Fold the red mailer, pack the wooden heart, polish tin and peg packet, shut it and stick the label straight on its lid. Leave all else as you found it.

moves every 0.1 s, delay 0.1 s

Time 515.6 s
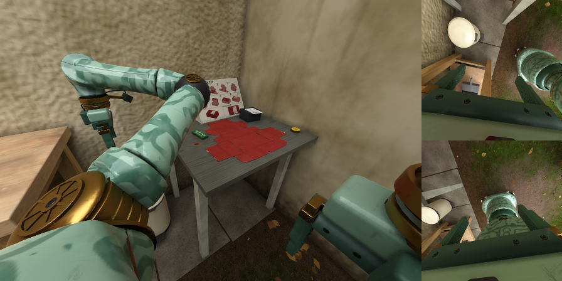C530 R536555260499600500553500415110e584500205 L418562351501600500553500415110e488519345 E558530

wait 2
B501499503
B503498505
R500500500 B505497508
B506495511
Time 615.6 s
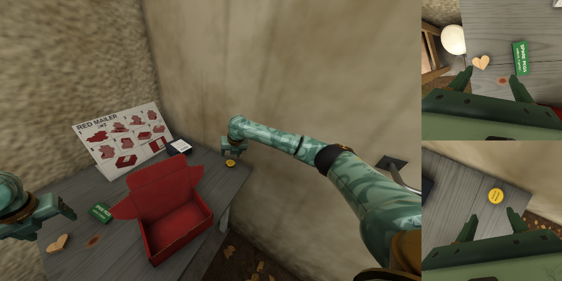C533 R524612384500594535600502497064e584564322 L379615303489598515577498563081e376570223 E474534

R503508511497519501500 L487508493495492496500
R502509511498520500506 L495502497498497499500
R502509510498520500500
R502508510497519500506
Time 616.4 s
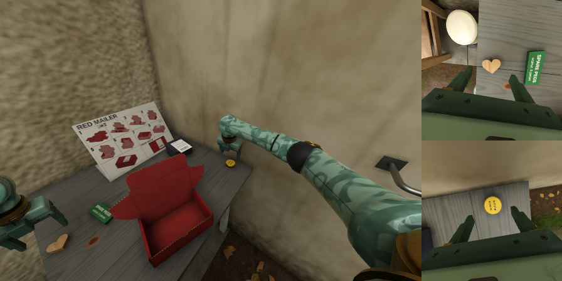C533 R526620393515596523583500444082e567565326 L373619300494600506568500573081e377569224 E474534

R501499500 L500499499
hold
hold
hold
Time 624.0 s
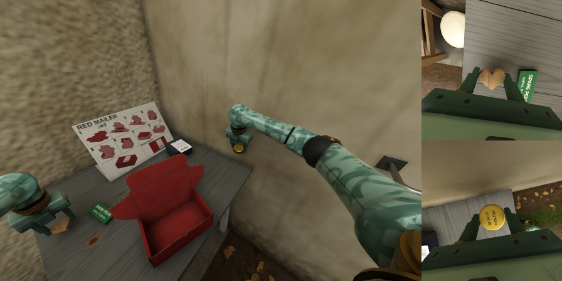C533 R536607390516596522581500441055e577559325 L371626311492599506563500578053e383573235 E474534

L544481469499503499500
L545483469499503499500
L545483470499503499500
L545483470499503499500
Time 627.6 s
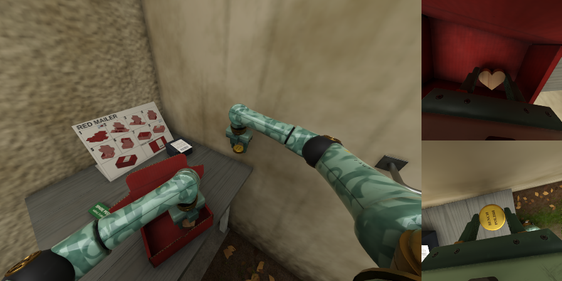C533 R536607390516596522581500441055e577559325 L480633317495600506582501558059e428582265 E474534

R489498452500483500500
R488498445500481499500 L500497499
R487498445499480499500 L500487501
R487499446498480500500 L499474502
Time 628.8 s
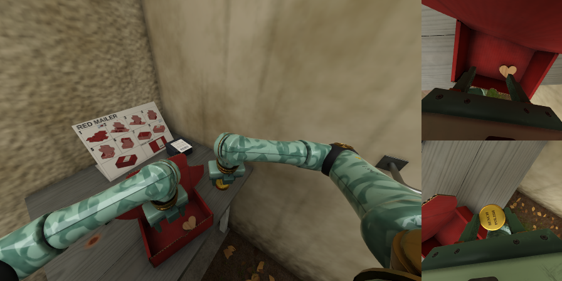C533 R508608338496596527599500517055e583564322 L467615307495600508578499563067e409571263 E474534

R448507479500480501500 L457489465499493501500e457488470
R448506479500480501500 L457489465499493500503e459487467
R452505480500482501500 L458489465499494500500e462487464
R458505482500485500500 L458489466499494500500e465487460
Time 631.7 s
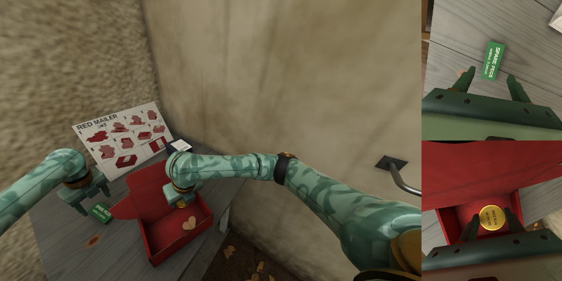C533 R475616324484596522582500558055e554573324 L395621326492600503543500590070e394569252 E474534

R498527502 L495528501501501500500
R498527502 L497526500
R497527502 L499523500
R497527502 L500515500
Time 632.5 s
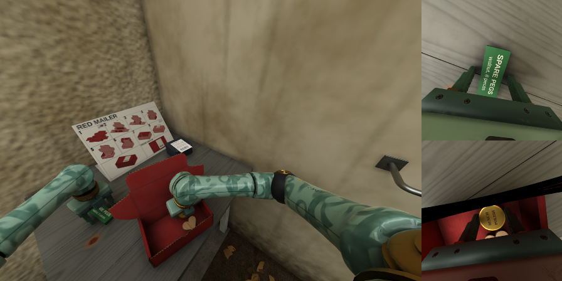C533 R473637326484596522582500558055e554585318 L393636327492600504544500590070e398575252 E474534

R500500499501500500511 L500499499500500500460
L500499499500500500460
L500499500500500500460
L500500500500500500460
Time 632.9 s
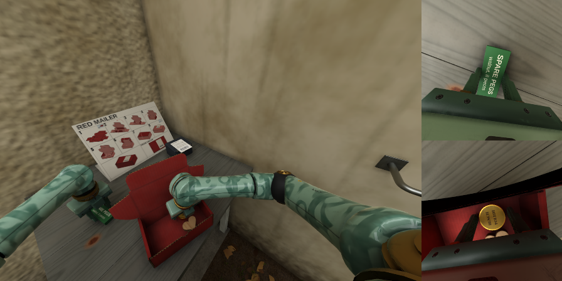C533 R473637326484596523582500558066e554586318 L393636327492600504544500590043e397575252 E474534

L500499500500500500490
L500499499500500500490
R501497499 L500499499500500500490
R501486499
R502474498 L501500500
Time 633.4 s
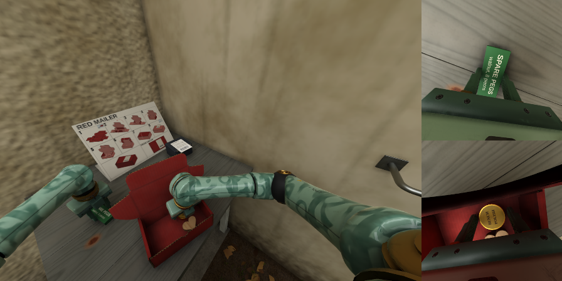C533 R473636326484596523582500558066e555586318 L393636327492600504544500590043e397575252 E474534

R503463496
R503460495
R501471497
R500488499
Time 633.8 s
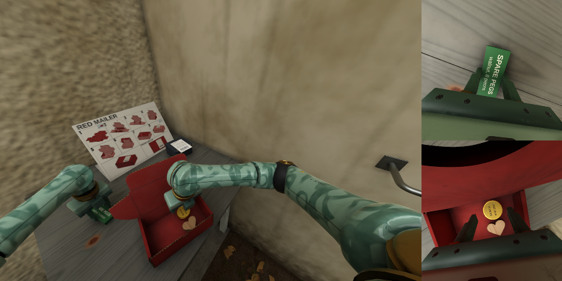C533 R474621325483596523582500558066e555579322 L393636327492600504544500590043e398575252 E474534

hold
hold
R504482500 L500481500
R510465500e506480508 L500462500
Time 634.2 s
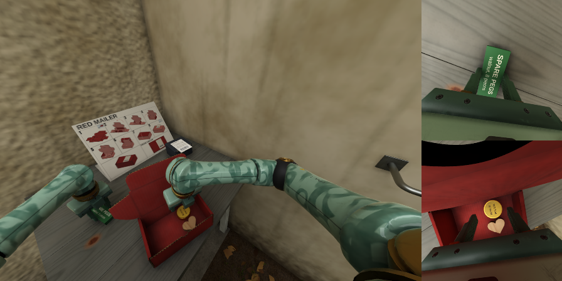C533 R474620325484596523582500558066e554577322 L393635327492600504544500590043e398575252 E474534

R524460501e518475509 L501447498
R537465501e532476507 L504445494
R547471503 L511450483499502500500
R549476504 L518459471499505500500
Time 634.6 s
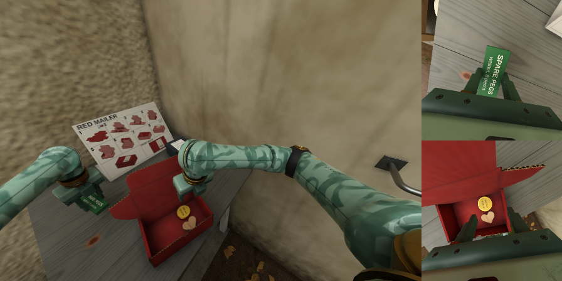C533 R485604325483596523582500558066e562568326 L394615325492600505544499590043e392568251 E474534

R548480503 L525474459499507500500
R541483502 L529487452499507500500
R525490501 L530495450499507499500
R510496501 L531497449499508499500
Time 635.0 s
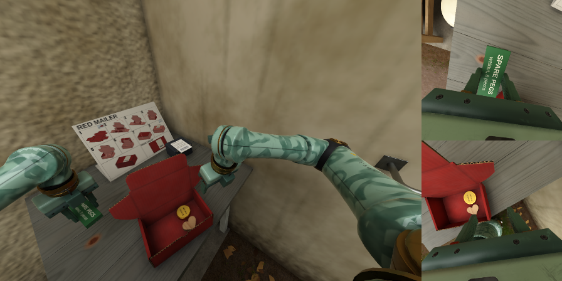C533 R503596327483596523582501558066e581561324 L405606308492599506552499585043e383564240 E474534

L531498450498508499500e487498476
R500499500500500499500 L532497451498508499500e490498480
L536498455499508500500e494497488
L541499464499509500500e499498500
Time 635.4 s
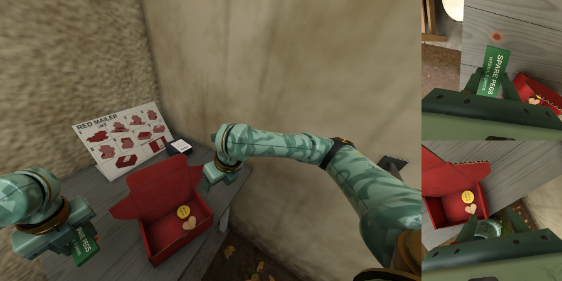C533 R504596327484596522582500558066e583559323 L418605288493600506562499578043e377563229 E474534

L546503487499509500500e511502523
L548505511499510499500e522506540
L548507528499509499500e531509547
R501500500 L544507536500508499500e535511544
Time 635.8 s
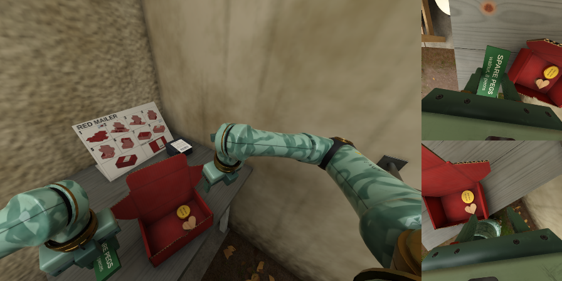C533 R504596327484596522582500558066e583559323 L437606285494600506572500569043e381564237 E474534

L542508539501508500500e539511541
L541508539501508500500e540512536
L539507537501507500500e540511531
L533506531502506499500
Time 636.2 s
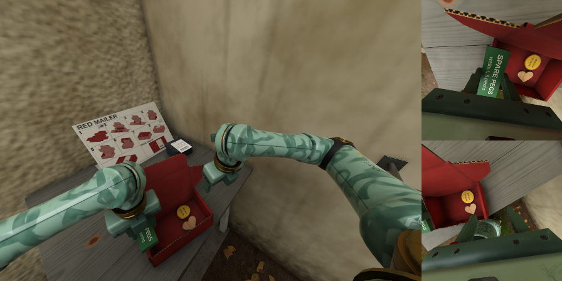C533 R504596327484596523582500558066e583559323 L454610301494600505579501561043e397568255 E474534

L521503518
hold
hold
L499500500500500500500
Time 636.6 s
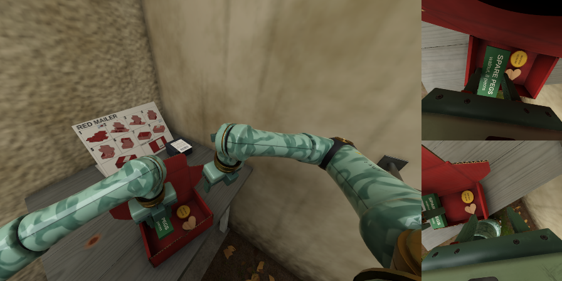C533 R504596327484596522582500558066e583559323 L461611308495600507582500558043e406570261 E474534

hold
hold
hold
L500510500
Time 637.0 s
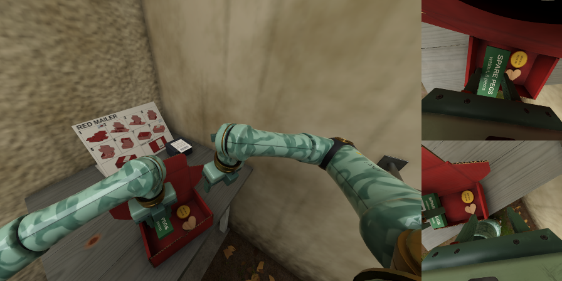C533 R504596327484596522582500558066e583559323 L461611308495600507582500558043e406570261 E474534

L499522501
L498529502
L498529502e507524490
L499528501e507523490
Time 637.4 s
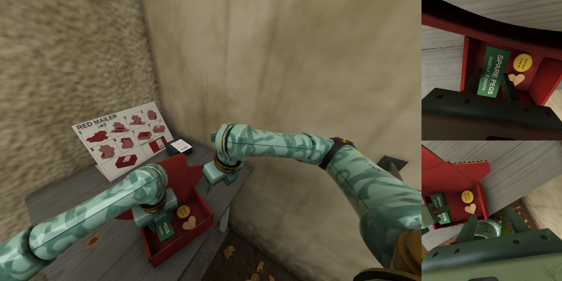C533 R504596327484596522582500558066e583559323 L460621309495600507582500558043e407576259 E474534

L499528501e507521491
L499528501e507519491
L499526502500500500512
L499516501
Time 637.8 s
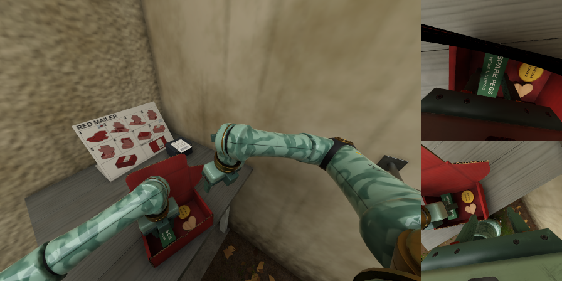C533 R504596327484596522582500558066e583559323 L460633309495600507582500558043e410585255 E474534

hold
hold
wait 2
L500497499
L501487499
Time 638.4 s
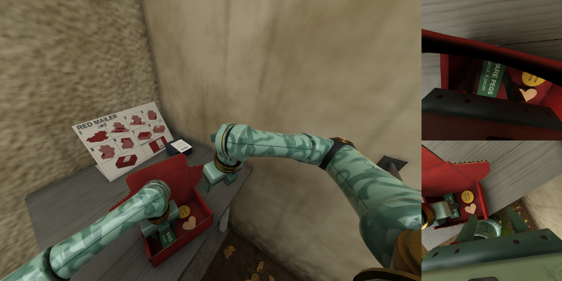C533 R504596327484596522582500558066e583559323 L460635310495600507582500558055e411587254 E474534

L501474499
L502463498
R498502500499500500486 L501455498
R491516499496500497500 L500453496500500500500
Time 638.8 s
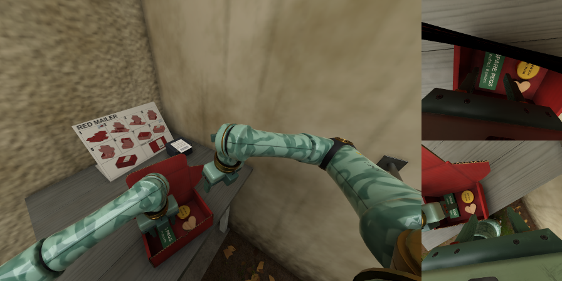C533 R504596327484596522582500558066e583559323 L460626309495600507582500558055e409581257 E474534

R482532499493500494482e475520504 L496456492500500500504e487469508
R477541499491500493500e468525503 L488464478e477474497
R478538498491500494500e471523501 L480475465499500499503e468481484
R486523498494500497500 L478486463498496494500e465493473
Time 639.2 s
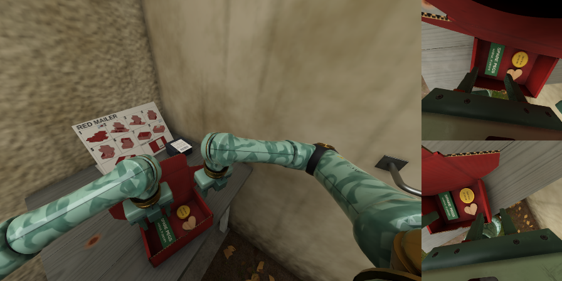C533 R498608327491599513582500558036e574566324 L458608305495600508582499558059e402568259 E474534

L479493468497491488500e466505465
R500500499 L480498474495488482500e469514458
L480499477495486479500e471518451
L479499479495485478500
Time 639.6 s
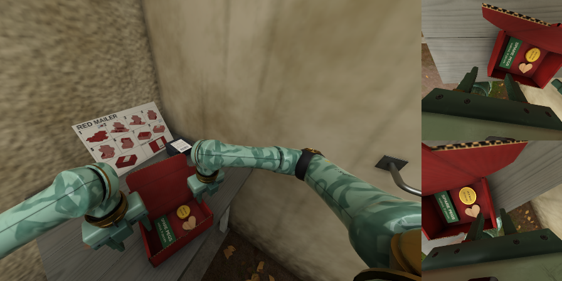C533 R494614326494599508582501558036e570569324 L449604291510599505574489566059e388569245 E474534

L479499479495484477500
L479498481495484477500
L480497484496485477500
L481497490496485477500
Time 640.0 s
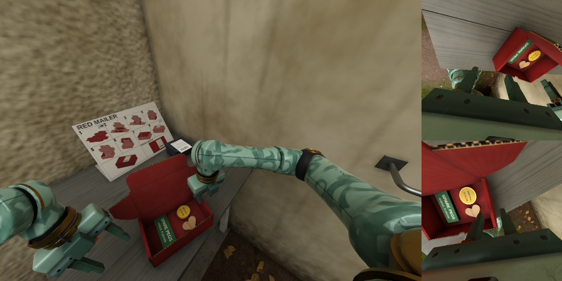C533 R494614326493599508582501558036e570570324 L441604283541591505551473581059e379575223 E474534

L482496495495485477500e496507461
L483495501495485478500
L484495507496485478500
L484495513496484477500
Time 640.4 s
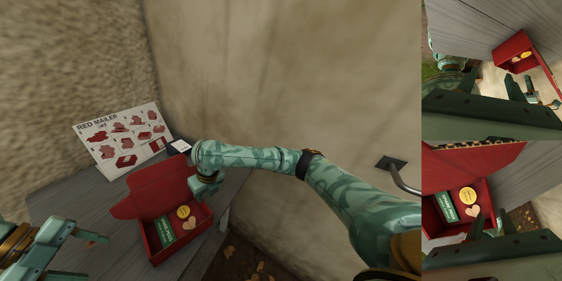C533 R494614326493599508582501558036e570570324 L433602281567573511522466591059e376578206 E474534

L485494518496484477500
R500500500 L486494524496484477500
L488494529496485478500
L488494531496485478500
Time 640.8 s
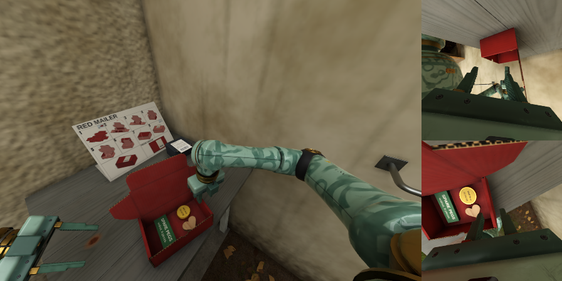C533 R494614327493599508582501558036e570570324 L426600288584548525489470595059e378581202 E474534

L487493532496485478500
L486493533496484477500
L486493533496484477500e518523513
L486493532496485478500e523528514
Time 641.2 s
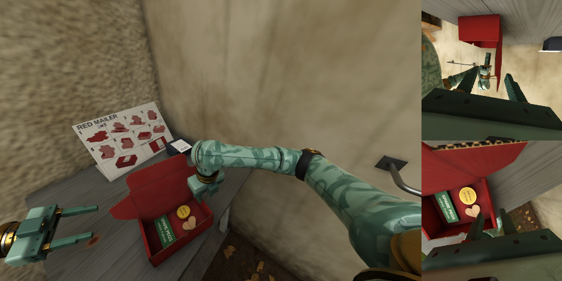C533 R494614327493599508582501558036e570570324 L420597302588522542461484591059e382587207 E474534

L487494530496486480500e525527514
L492496519498490487500e517517509
L498498507
L501499501500499499500
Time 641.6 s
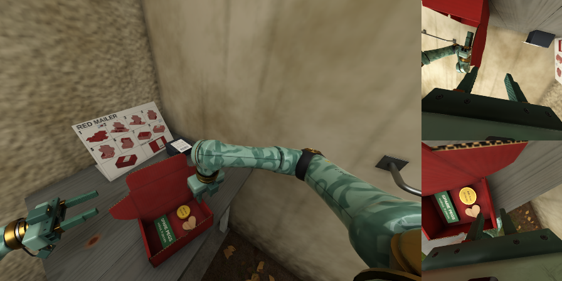C533 R494614326493599508582501558036e570569324 L415595313582501557443502582059e391596212 E474534

hold
hold
L500499499
hold
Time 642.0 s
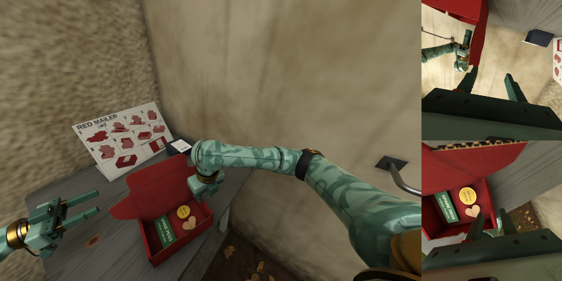C533 R494614326493599508582501558036e570570324 L415595314582500558442502582059e391597212 E474534

hold
hold
R498511503499500498496 L512500506
R495522506497500497492 L522500511
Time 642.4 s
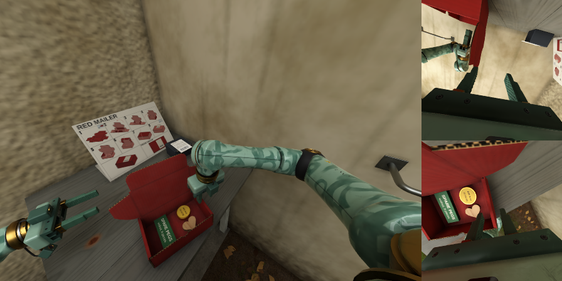C533 R494614327494599508582500558036e570570324 L415595314582500558442502582059e391597212 E474534

R494528508496500497500 L527501514
R494526507497500498500 L525501513
R496516504498500499500 L517500508
R499505501
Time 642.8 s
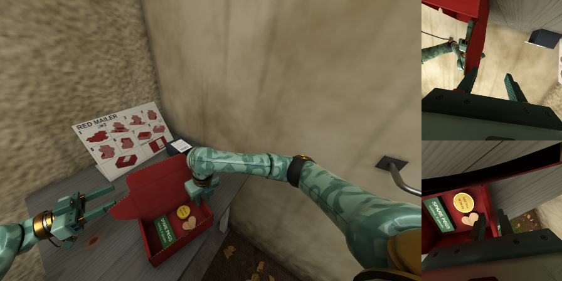C533 R492625329498600503581500558028e566575323 L426595319582500557443502582059e394599216 E474534

hold
hold
L500499500
R500500500500500500472
hold
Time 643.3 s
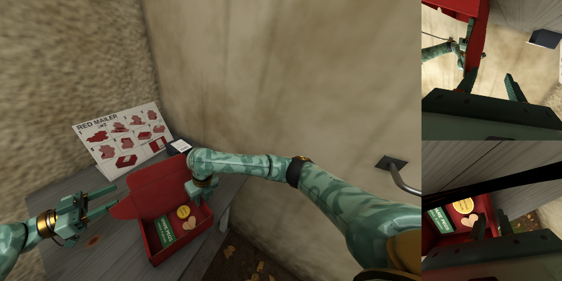C533 R492625330498600503581500558028e565576322 L426595320582500558442502582059e395599216 E474534

hold
hold
L501500498
L506500492
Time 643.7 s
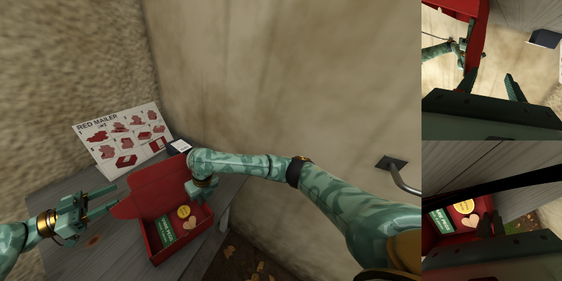C533 R492626330498600503581500558009e565576322 L426595320582500558442502582059e395599216 E474534

L511499486
L515498483
L516499482
L517499483
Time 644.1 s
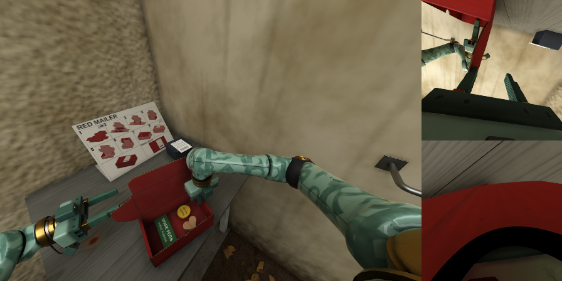C533 R492626330498600503581500559009e565576322 L431595314582500558442502581059e395601211 E474534

L517499485
L518499491
L518500497
L518500507
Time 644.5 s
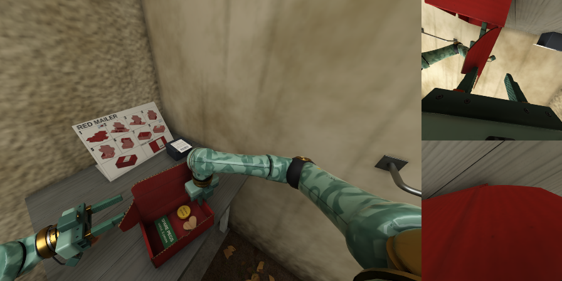C533 R492626330497600502580501559009e566576322 L437595309581500558442502581059e396602205 E474534

L516500514
L515499517
L514500516
L514499515e509504515
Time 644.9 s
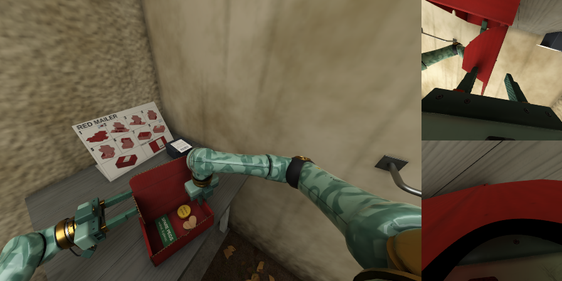C533 R492626330498600503582500558009e565575323 L444595314582500557443502582059e398604209 E474534

R500499499 L513500512e509504513
L511500510e507503510
L507500507500499500460e504501507
L504499503500499500460e502501503
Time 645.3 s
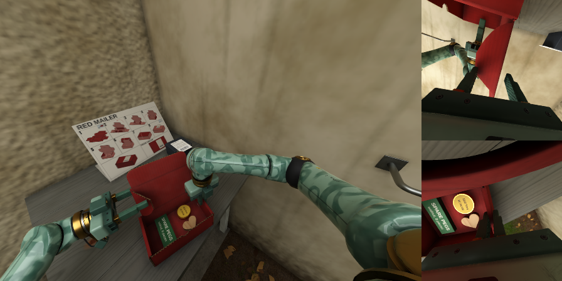C533 R492626330498600503582500557009e565575322 L449595319582500557443502582060e401605215 E474534

R500499499500500500526 L502499500500500500460e501501501
L501500500500500500490
L500500500500500500494
L500499500500500501494
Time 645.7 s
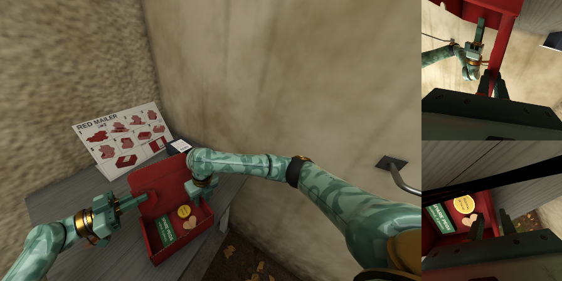C533 R492625330498600503582500557035e565575323 L449595320582500557443502582007e402605216 E474534

hold
hold
R501498499 L500500499
R502491497502500502500
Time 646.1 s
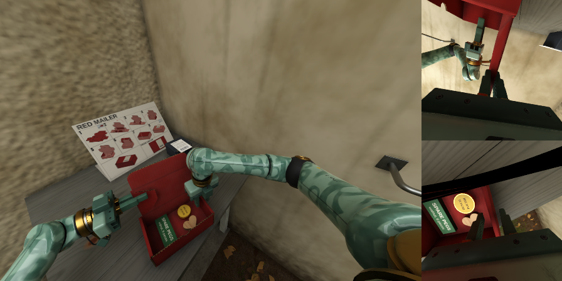C533 R492625330498600503582500557035e565575323 L449595320582500557443502582007e402605216 E474534

R505481494503499503500
R510470494500499507500
R514464497496498512494
R517465513493497515500e538493492
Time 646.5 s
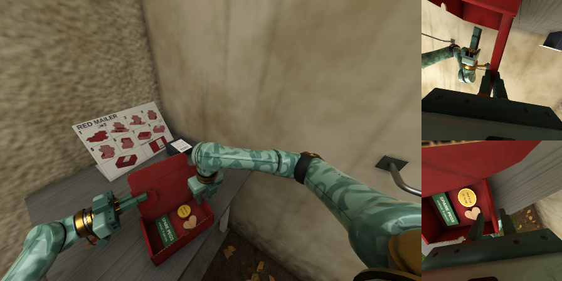C533 R495616328490599504581506558035e570572323 L449595320582500557443502582007e402605216 E474534

R517471530492497516487
R516475542491497517500
R512478546491497517476 L500500500499500499500
R501484548492498517500 L499500502497499498500
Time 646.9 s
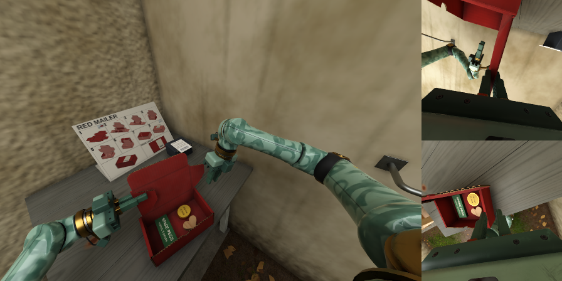C533 R501604341467594491574532559011e584569320 L449595320582500557443502582007e402605216 E474534

R488492546492498518490 L498500503496499497500
R475498538492497518500 L498500502497500498500
R468501525493498517500
R465500501494498515500
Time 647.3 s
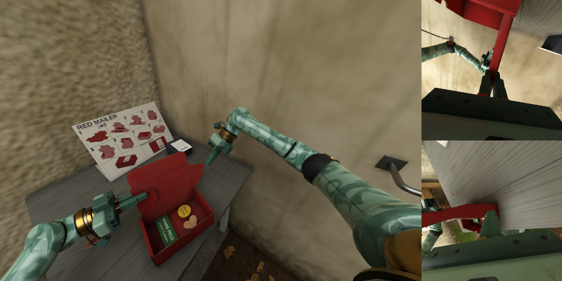C533 R495601358445580477560557556000e578571321 L449595320582500558442507582007e401605216 E474534

R468498481494498513500e487519494
R480498482496499509500
R492499492
R499500498
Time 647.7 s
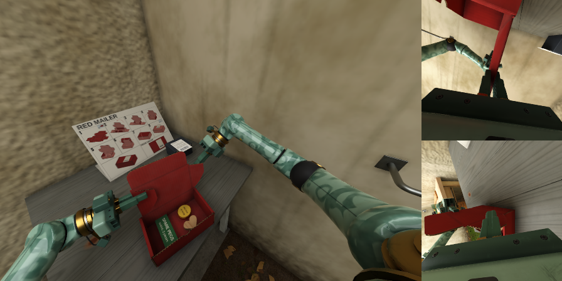C533 R484601354434569471549570553000e571578320 L449595321582500558442507581007e402605216 E474534

hold
hold
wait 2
R504500495500499500500
R507500489
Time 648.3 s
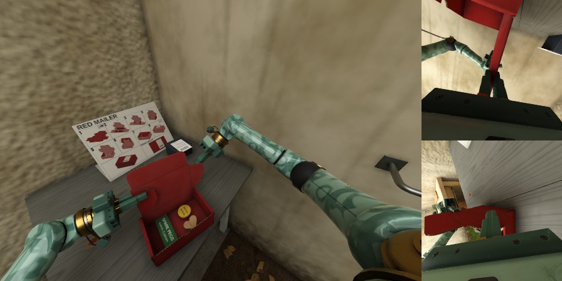C533 R484601354434569471549570553000e571578320 L449595321582500558443507582007e401605216 E474534

R510500487500499500500
R511499488
R510499487
R509499485
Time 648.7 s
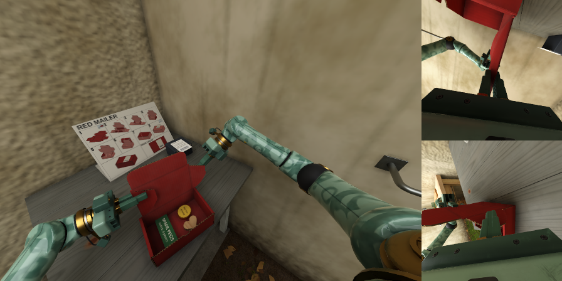C533 R487601349434569470548570553000e577579318 L449595320582500557443507582007e401605216 E474534

R506499483
R503499482500499499500
R500499482
R498500483500499500500
